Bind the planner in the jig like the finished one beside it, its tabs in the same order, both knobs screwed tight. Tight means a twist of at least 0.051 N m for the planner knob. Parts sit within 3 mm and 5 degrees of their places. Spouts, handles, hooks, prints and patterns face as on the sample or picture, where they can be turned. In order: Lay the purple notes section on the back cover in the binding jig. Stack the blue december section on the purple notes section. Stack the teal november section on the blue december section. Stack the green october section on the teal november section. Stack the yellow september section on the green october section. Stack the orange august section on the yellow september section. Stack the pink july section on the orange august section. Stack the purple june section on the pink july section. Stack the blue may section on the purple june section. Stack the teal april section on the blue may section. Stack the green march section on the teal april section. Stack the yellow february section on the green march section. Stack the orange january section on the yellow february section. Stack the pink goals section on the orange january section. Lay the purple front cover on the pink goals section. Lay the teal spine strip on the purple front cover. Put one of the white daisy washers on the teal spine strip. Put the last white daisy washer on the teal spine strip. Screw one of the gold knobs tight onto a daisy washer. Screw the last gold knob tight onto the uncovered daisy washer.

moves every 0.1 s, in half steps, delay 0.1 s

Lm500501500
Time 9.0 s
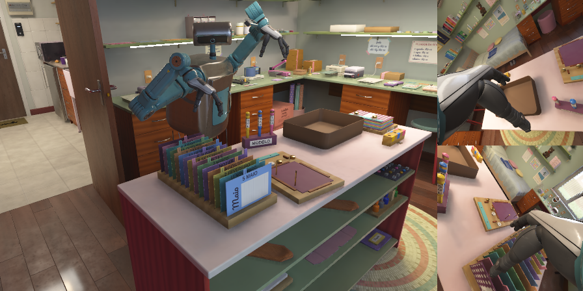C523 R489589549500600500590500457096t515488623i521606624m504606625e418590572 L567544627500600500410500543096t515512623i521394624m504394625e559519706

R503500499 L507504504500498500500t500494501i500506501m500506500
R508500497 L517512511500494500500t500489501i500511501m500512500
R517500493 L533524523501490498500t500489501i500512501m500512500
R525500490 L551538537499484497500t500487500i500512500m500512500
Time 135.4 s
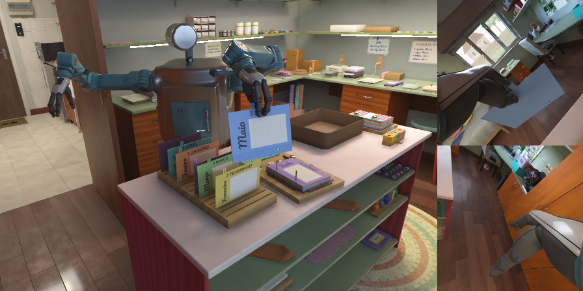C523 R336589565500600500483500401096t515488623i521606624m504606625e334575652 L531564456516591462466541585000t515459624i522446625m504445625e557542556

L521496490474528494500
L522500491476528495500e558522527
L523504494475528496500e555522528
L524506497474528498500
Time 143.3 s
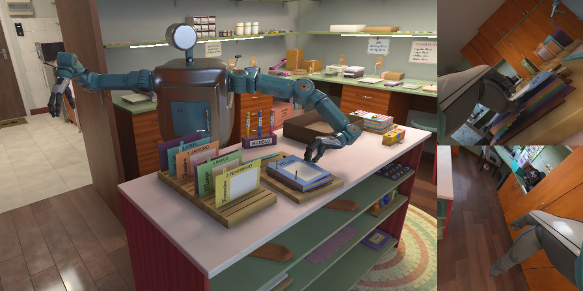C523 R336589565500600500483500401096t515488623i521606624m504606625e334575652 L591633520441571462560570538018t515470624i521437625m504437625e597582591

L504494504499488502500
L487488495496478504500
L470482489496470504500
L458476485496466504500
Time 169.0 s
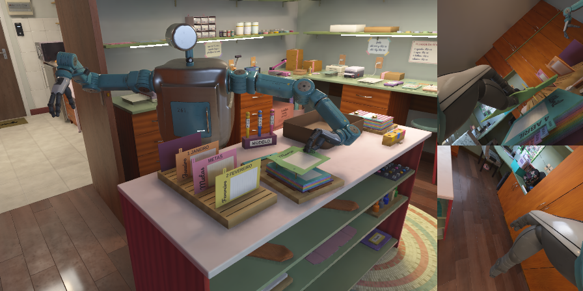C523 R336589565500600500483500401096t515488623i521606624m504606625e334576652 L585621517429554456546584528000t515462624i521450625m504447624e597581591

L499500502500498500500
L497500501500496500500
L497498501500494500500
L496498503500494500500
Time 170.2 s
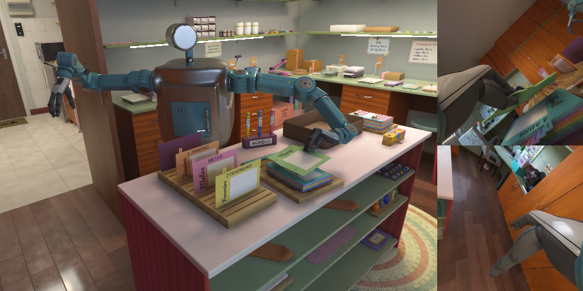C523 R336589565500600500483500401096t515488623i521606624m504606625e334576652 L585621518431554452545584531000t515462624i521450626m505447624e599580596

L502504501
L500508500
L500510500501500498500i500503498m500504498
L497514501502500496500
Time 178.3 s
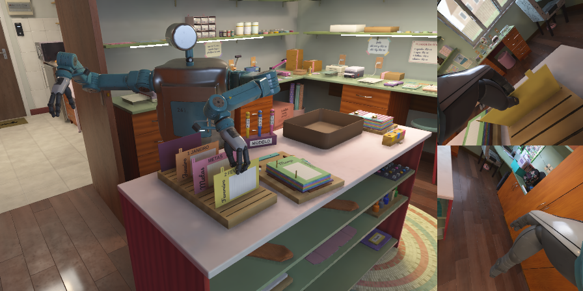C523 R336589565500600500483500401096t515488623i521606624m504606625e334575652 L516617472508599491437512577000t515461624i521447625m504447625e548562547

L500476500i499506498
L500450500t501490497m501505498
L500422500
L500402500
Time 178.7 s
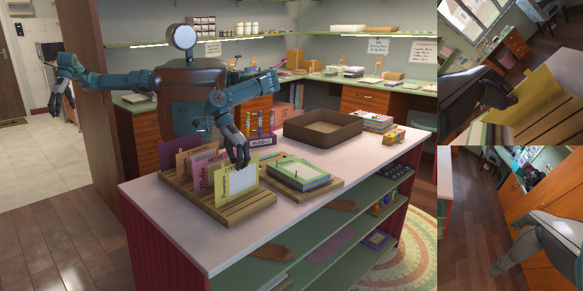C523 R336589565500600500483500401096t515488623i521606624m504606625e334575652 L516607471508599491437512577000t515461624i520447625m504448625e548558548

L500394500e490448511
L500392500
L500392500
L501406498499502497500
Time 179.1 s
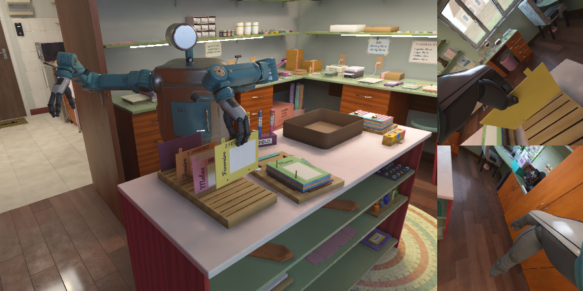C523 R336589566500600500483500401096t515488623i521606624m504606625e334576652 L516587472507599491437512577000t516461624i520447625m505448625e545548550

L504424496496506496500
L510446489490514493500
L515464483485522490500
L523478480481526488500
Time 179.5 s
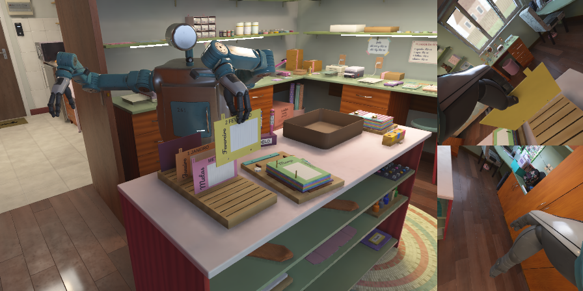C523 R336589565500600500483500401096t515488623i521606624m504606625e334576652 L517572470511598485443518580000t516461624i520447625m505448625e547544552

L527488478481528488500e551500519
L528494476479530489500
L531500475478530491500
L535508475477530493500
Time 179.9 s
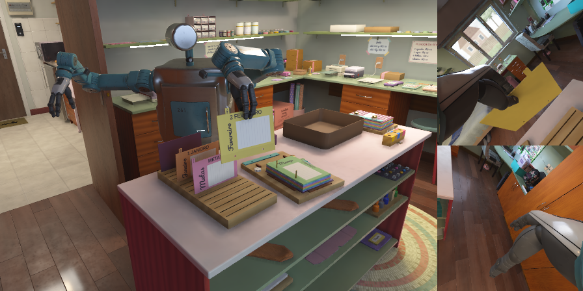C523 R336589566500600500483500401096t515488623i521606624m504606625e334576652 L523569464514594468464535586000t516461624i520447625m505448625e558545555

L537512476479530494500
L536514478478530495500
L537518480475530496500
L539520481475530496500
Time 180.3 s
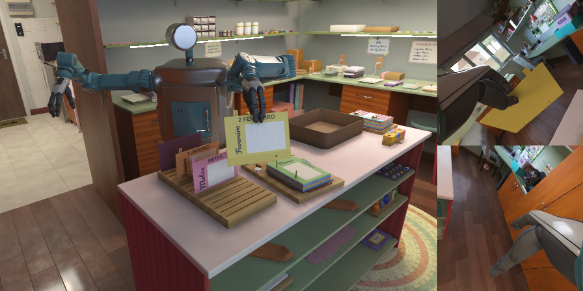C523 R336589565500600500483500401096t515488623i521606624m504606625e334576652 L531571458509586450485551585000t516460624i520447625m505448625e571553561

L539520486476530499500
L538518492478530500500
L538516497477532502500
L537512503479532503500
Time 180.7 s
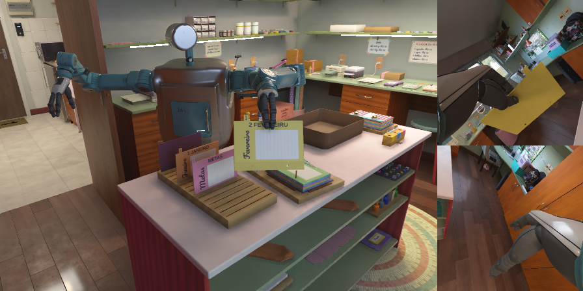C523 R336589565500600500483500401096t515488623i521606624m504606625e334576652 L538575455497576435504565576000t516460624i520447625m505448625e581561568

L536510509479532505500
L532506516479532505500
L532504521479534505500
L532502530481534506500
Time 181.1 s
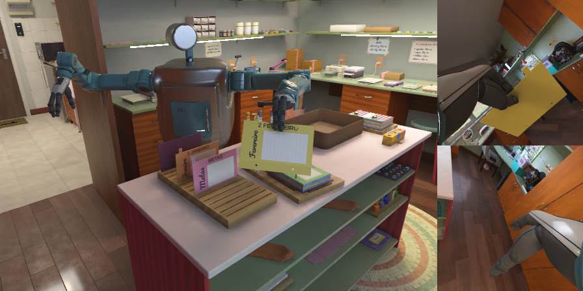C523 R336589565500600500483500401096t515488623i521606624m504606625e334576652 L545576457478565427519576562000t516460624i520447625m505448625e588567575

L531502536485534508500
L530500542485534508500
L529502548487536509500
L531508558488536510500
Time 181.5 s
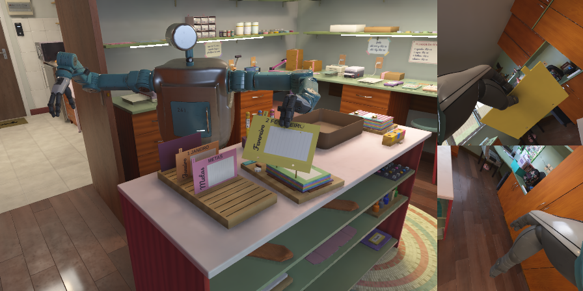C523 R336589565500600500483500401096t515488623i521606624m504606625e334576652 L551576466457554428528584546000t516460624i520447625m505448625e592568581

L532512565488536510500
L535518572491536509500
L539526578494536508500
L542538582495532506500
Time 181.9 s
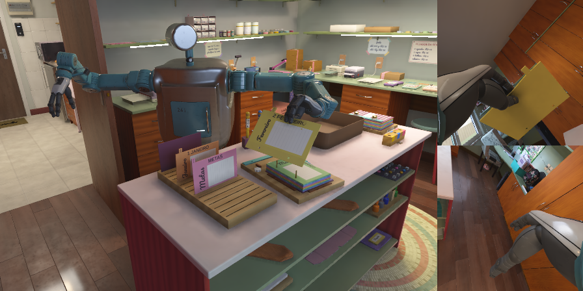C523 R336589565500600500483500401096t515488623i521606624m504606625e334576652 L558579481436545438533589531000t516460624i520447625m505448625e595572586

L544550581495528506500
L545558579497522505500
L546566573499516502500
L546572568500510500500
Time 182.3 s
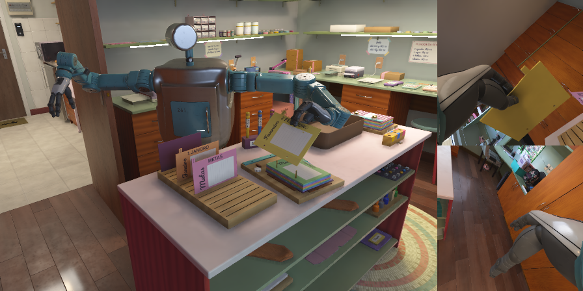C523 R336589565500600500483500401096t515488623i521606624m504606625e334576652 L568590498424541450534591522000t516460624i520447625m505448625e597575591

L544576563501506498500
L543574553
L537568541504500496500
L529560531506500492500
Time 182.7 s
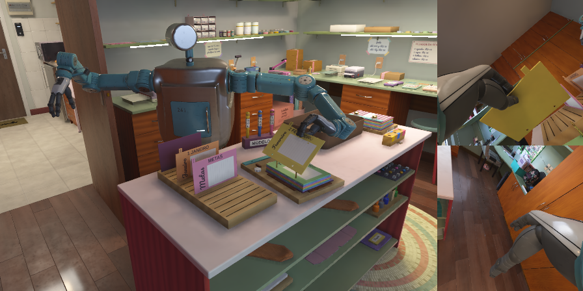C523 R336589566500600500483500401096t515488623i521606624m504606625e334576652 L577606511423542452536591522000t516460624i520447625m505448625e598578593

L525550522507500490500
L520542514506500488500
L517538511506500488500
L513532509507500490500
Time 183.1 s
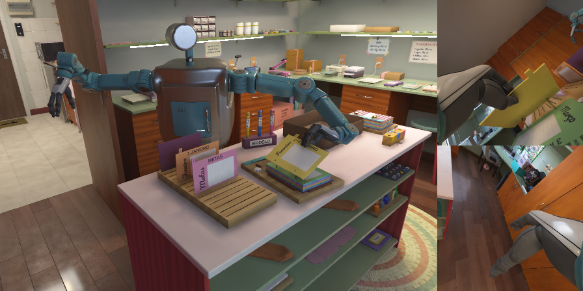C523 R336589565500600500483500401096t515488623i521606624m504606625e334576652 L583617516426550454543587526000t516460624i520447625m505448625e597580591

L511522505505500494500
L507512504503500495500
hold
hold
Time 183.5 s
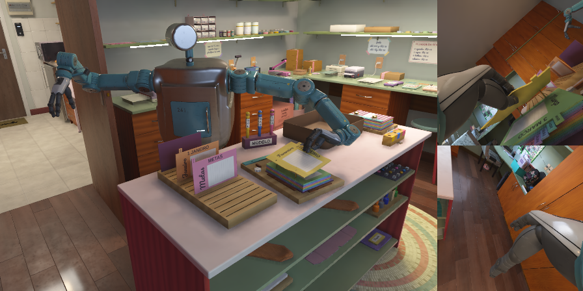C523 R336589565500600500483500401096t515488623i521606624m504606625e334576652 L585621517429555456547584528000t516461624i520447625m505448625e597581591

hold
hold
L499500497500502500500
L499500497500504500500
hold
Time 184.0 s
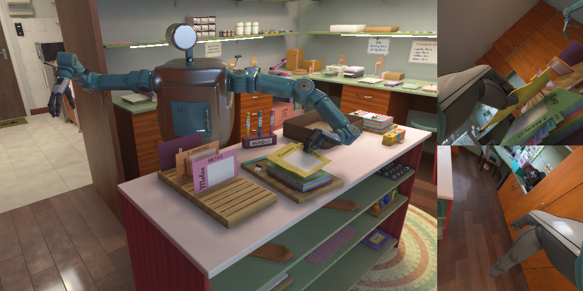C523 R336589566500600500483500401096t515488623i521606624m504606625e334576652 L585621517428555457547584528000t516461624i520447625m505448625e596582590

L502500501502502501500
L504500502
L505500503
L505500503
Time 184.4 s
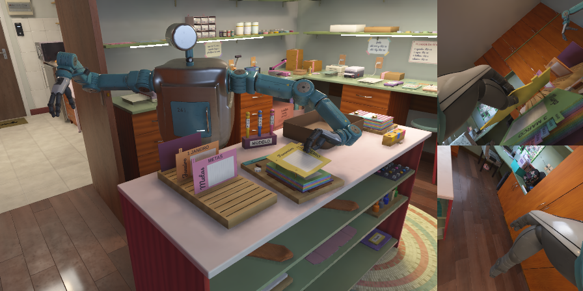C523 R336589565500600500483500401096t515488623i521606624m504606625e334576652 L585621517428555458547584528000t516461624i520447625m505448625e596582589

hold
L504500502
L504502502
L504506502
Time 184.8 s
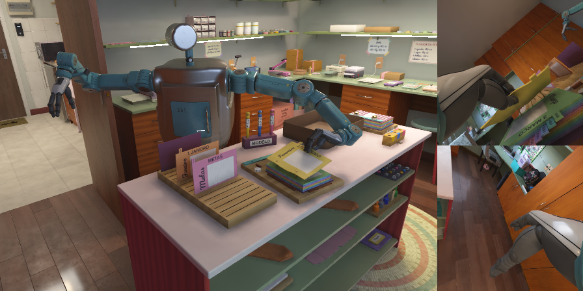C523 R336589565500600500483500401096t515488623i521606624m504606625e334576652 L586621517428555458547584528000t516461624i520447625m505448625e596582588

L502508501
L502512501501500498500
L500518500504500493500
L498524499507500486500
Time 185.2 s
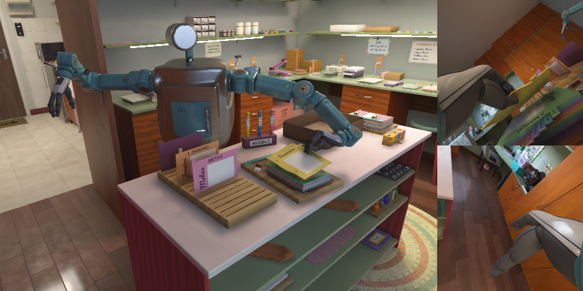C523 R336589565500600500483500401096t515488623i521606624m504606625e334576652 L586624518429557459549582529000t516461624i520447625m505448625e595583588

L496526498510500485500
L498528499510500485500
L498524499509500487500
L498516499505500489500
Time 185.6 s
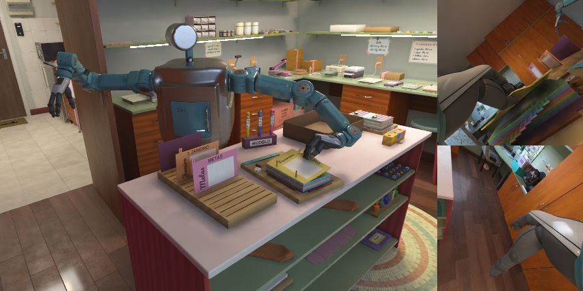C523 R336589565500600500483500401096t515488623i521606624m504606625e334576652 L586630517436567463557574534000t516461624i520447625m505448625e596582588

L498508499
hold
hold
hold
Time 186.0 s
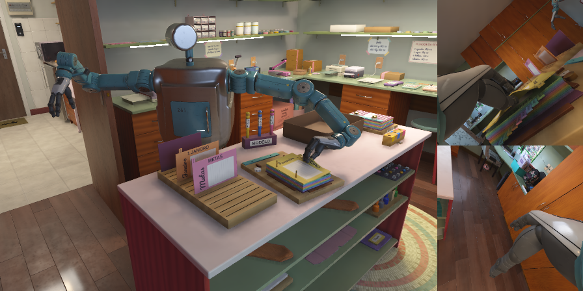C523 R336589565500600500483500401096t515488623i521606624m504606625e334576652 L586631517437569463559573535000t516461624i520447625m505448625e596582588

Lt500495498i500503499m500502499
Lt500499500i500500501m500501500
Lt500501500i500499500m500499500
Lt500501500i500498500m500498500
Lt500501500i500497500m500497500
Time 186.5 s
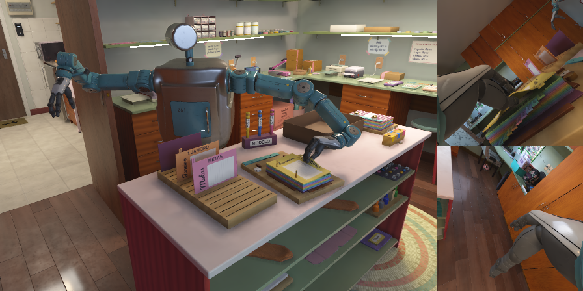C523 R336589565500600500483500401096t515488623i521606624m504606625e334576652 L586631517437569463559573535001t515463625i520447625m505447625e596582588

Lt500502500i500496500m500496500
Lt500508500i500492500m500491500
hold
Lt500505500
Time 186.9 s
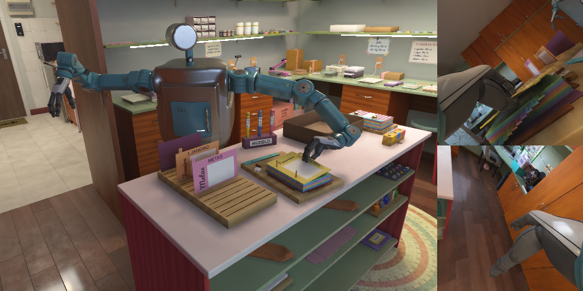C523 R336589565500600500483500401096t515488623i521606624m504606625e334576652 L585631517437569463559573535011t515467625i521441625m505441625e596582588

hold
Lt500502500
Li501499500
hold
Lt500502500
L507500504t500503500
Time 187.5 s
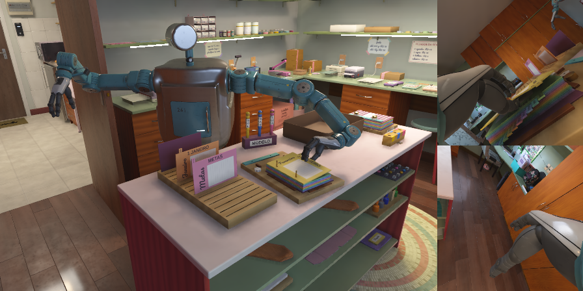C523 R336589565500600500483500401096t515488623i521606624m504606625e334576652 L585631517437568463559573535017t515470624i521437625m505437625e596582588

L515498510
L525498517
L536496523
L528496516500496500500t500501501
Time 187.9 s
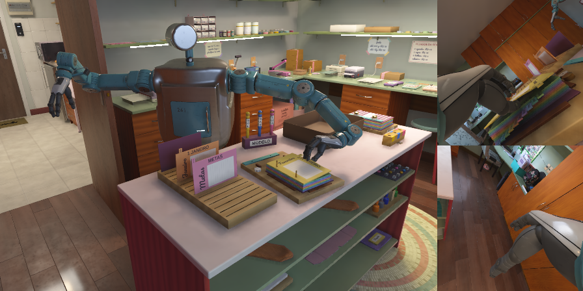C523 R336589565500600500483500401096t515488623i521606624m504606625e334576652 L590631520437569463559573535020t515472624i522437625m505437625e595583588

L502494505499490502500t500498500
L472488493498480504500
L449482485497472505500
L435476483496468504500
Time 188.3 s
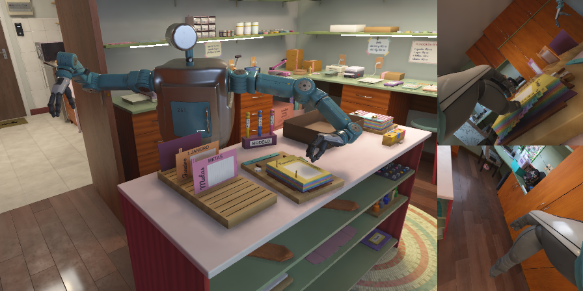C523 R336589565500600500483500401096t515488623i521606624m504606625e334576652 L586628519441567454552575542018t515471624i522437625m505437625e600578600

L423470484496464503500t500499500
L417462483496462503500
L412456483498462499500e506496577
L414452484504464497500
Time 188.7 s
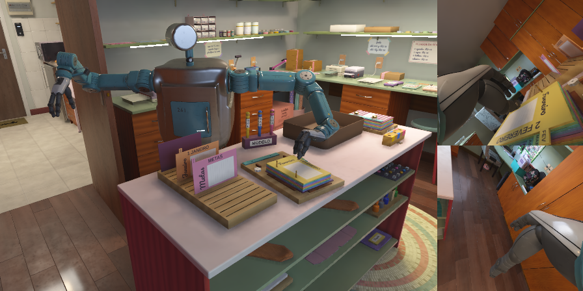C523 R336589566500600500483500401096t515488623i521606624m504606625e334576652 L572622515453565440540576551018t515470624i522437625m505437625e603575617

L424450486506470496500
L433452486509476496500
L440454485512480495500
L446458486514484494500
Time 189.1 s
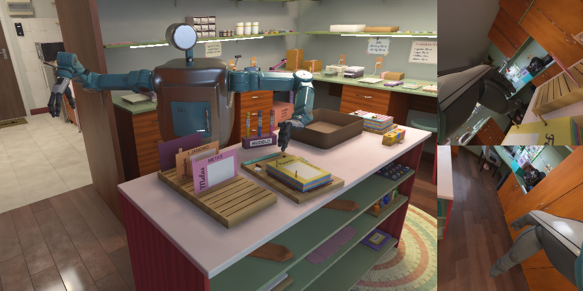C523 R336589565500600500483500401096t515488623i521606624m504606625e334575652 L557612512468569435530572563017t515470624i522437625m505437625e602581623

L451458486514486494500e496544478
L450452484514484494500e500510455
L444440478520480492500e503464423
L436432476524478492500
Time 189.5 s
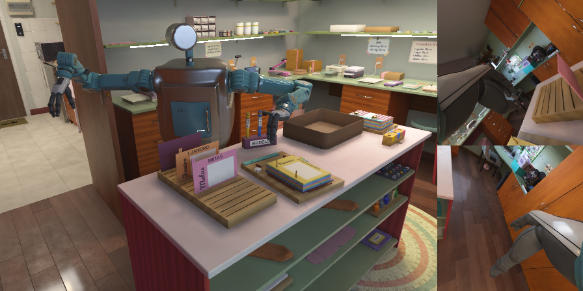C523 R336589566500600500483500401096t515488623i521606624m504606625e334576652 L546602509479578441525562574018t515470624i522437625m505437625e602583613

L430432478529476492500
L429436482530476493500
L429440486530476495500
L428446491530476495500e438386406
